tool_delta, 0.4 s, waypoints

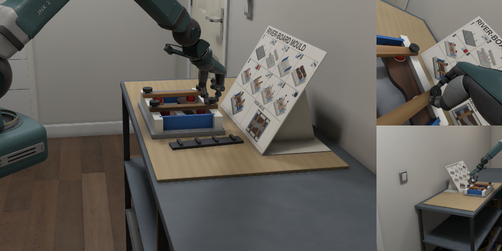R 75 441 1479, 0 100 0, 76 0 65, 12, tips 15 28 124, 15 66 126, 7 44 65. Base. Camera 1405, 1 34 94, 100 -2 0

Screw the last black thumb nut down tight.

R500499500500500500501t500496500i500504500m500500500 B500500500
